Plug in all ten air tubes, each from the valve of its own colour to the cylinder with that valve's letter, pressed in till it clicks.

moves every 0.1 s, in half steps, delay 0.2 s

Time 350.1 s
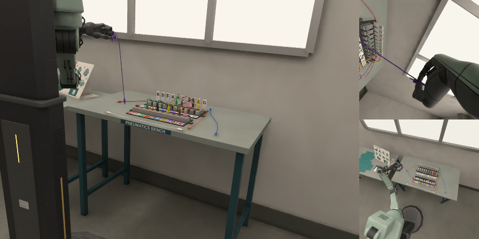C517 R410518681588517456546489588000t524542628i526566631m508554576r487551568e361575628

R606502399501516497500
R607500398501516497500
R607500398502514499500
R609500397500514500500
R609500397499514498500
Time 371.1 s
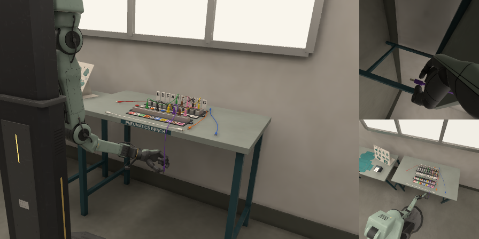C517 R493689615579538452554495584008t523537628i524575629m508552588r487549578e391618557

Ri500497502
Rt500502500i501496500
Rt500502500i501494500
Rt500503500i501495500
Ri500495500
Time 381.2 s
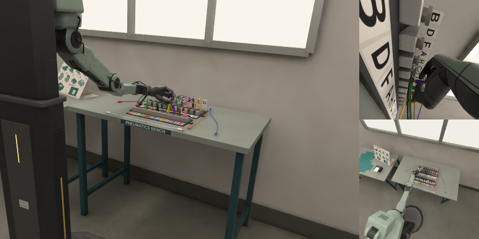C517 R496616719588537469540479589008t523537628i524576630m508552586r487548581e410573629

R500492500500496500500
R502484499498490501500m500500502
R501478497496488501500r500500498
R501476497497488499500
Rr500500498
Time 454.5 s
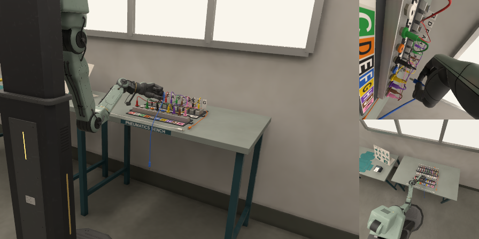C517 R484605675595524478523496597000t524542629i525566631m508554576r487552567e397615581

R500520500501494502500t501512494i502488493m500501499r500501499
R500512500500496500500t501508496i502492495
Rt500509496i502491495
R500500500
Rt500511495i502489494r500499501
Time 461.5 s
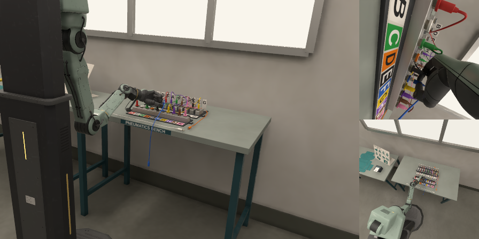C517 R483612675594530482518501598000t521542629i525566632m508554576r487552567e396616579

R498492501
Rt503517491i503484489
Rt502512494i502488492m500500499r500501499
Rt502510495i502489494
hold
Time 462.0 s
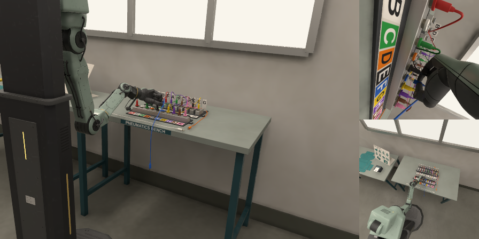C517 R483611676594529482518501598000t522542629i525566632m508554576r486552567e397615579

hold
R502502499505502497500
R502504499509502492500
R503504501508502490500
R503504501508502490500t501512494i501489493m500500501r500499501
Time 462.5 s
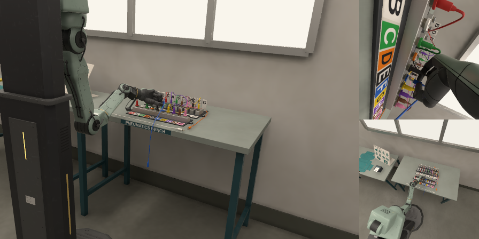C517 R484611676595526482519496598000t522542629i526565632m508554575r486553566e396616578

R503506501t501514493i501487492
R500508500t501512494i501489493
R500510500t502513494i501487492
R500510500t502515492i500486491
R500508500t502517491i503484489
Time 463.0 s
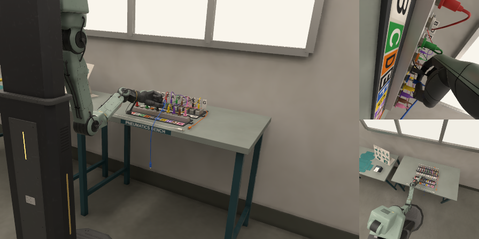C517 R484613676595524482520492598000t522542630i525565632m508554576r487552567e396616577

R500508500t503519490i504482488
R498508501t503521489i504481487
R497508499
hold
Ri504480486
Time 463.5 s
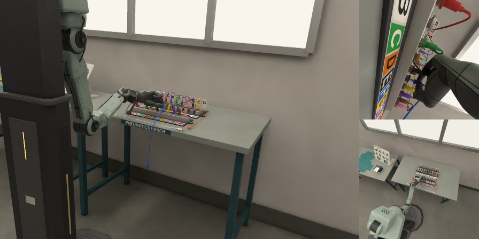C517 R484613676595524482520492598000t522542630i525566632m508554576r487552567e396616577

hold
hold
R498500501
R498492501
R500490500
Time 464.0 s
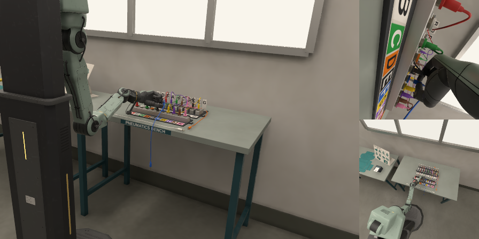C517 R484613676595525482520492598000t521542630i525566633m508554576r487552567e396616577

R500494500
R500496500t503517491i504483489m500500499
Rt502513494i502487492r500501499
Rt502511494i502489493
hold
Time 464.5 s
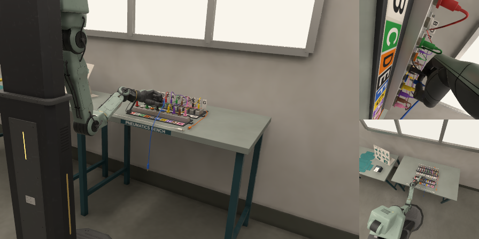C517 R484611676596524482520493598000t521542630i524566633m508554575r486552567e396616577

hold
R499500498498500504500
R496502498495498511500
R496502498495498513500
R497502499495498511500
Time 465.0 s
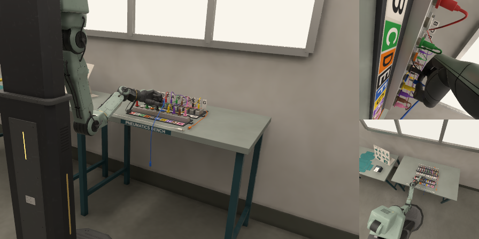C517 R484611675595527482519495598000t521542630i524566632m508554575r486553566e396616578

R496504501497498507500
R498508501
R501508502
R502506503t502512494i502488493m500500501r500499501
R498504504t502514493i503486491
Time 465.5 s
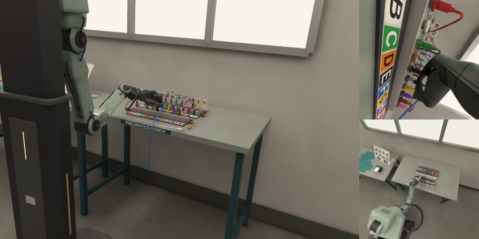C517 R483613676593532483519498598000t521542630i524566632m508554575r486553566e396616579

R494502502t503516492i504485490
R494502499t503518491i504483489
R495504496t503519490i504482488
R497504495t503521488i504480486
R498504494
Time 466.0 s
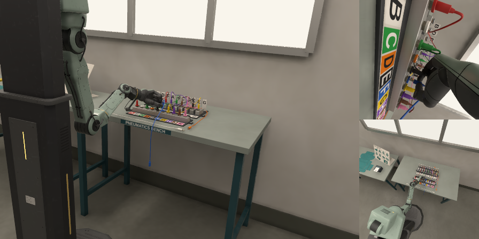C517 R483613675593532483519498598000t521542630i525566632m508554576r487552567e396616578

R501504494i504480486
R503504498
R504504499
R504504502
R502504506
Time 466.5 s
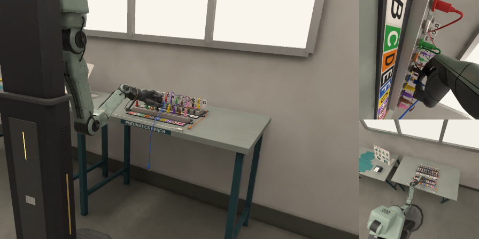C517 R483613675593532483519498598000t522542630i525566633m508554576r487552567e396616578

R500504507
R498506501
R496508498
R496508498
hold
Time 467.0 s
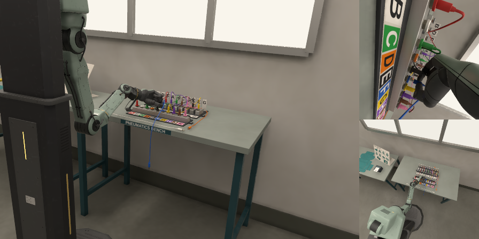C517 R483613676593532483519498598000t521543630i525566633m508554576r487552567e396616578

hold
R497506499
hold
hold
hold
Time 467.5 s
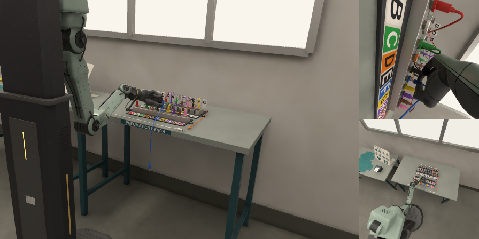C517 R483613675593532483519498598000t521543630i525566633m508554576r487552567e396616578

R497498499
R497492499
R498490501
R498492501t503519490i503481488
R498496501500500500500t503515493i503485491m500500499r500501499
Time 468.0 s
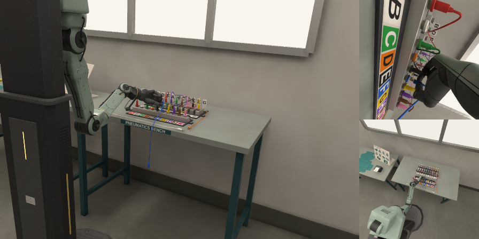C517 R483612675593532483519499598000t521543630i525566633m508554576r487552567e396616579

R500498500t502511495i502489493
hold
hold
Rr500499501
hold
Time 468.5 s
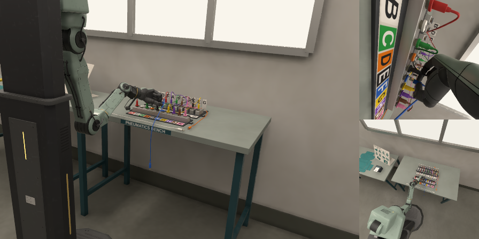C517 R483611675593532483519499598000t522542630i527565632m508554575r486552566e396615579

hold
R503502501500500493500
R504506502501502487500
R501508502
R501508502501500497500t501512494i500488493
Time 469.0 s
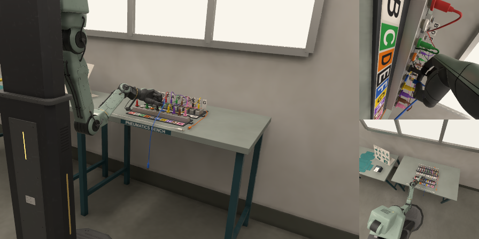C517 R483612676594528482519497598000t522542630i527565632m508554575r487552567e396616578

R502508503t502514493i501486492m500500501
R502508503t502516491i502485490
R499506503t503518491i504483489
R497504502t503519489i504481487
R494502499t504521488i505480486
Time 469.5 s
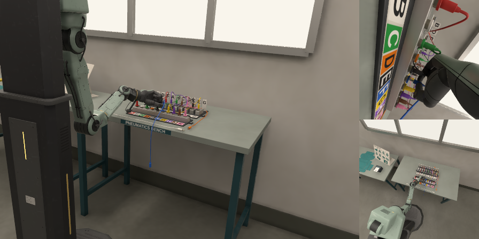C517 R484613676595527482519496598000t521542630i524566633m508554576r487552567e396616578

R495502496
R497504495
R499504496
R502504496
R503504498
